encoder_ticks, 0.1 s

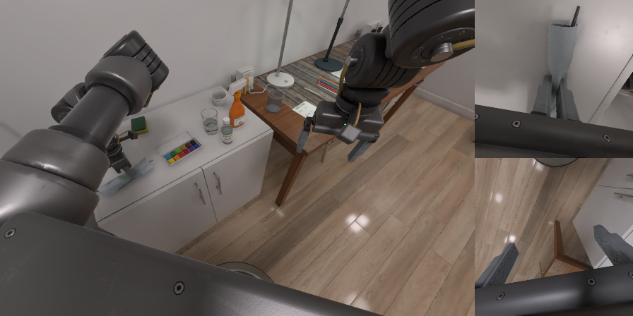R joints 130 17 -115 118 -61 28 -170, 441 -121 287, 0 0 -100, 0 100 0, 110. L joints 95 5 118 108 63 -2 -56, 388 510 37, -2 -3 -100, -58 -81 3, 9. Torso joints 712. Base. Camera 123 19 620, 59 15 -79, 24 -97 0
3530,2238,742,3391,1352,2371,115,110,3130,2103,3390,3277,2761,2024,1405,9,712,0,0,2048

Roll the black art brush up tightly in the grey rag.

3530,2237,742,3389,1352,2371,115,110,3146,2081,3371,3317,2749,1987,1390,7,712,0,0,2048
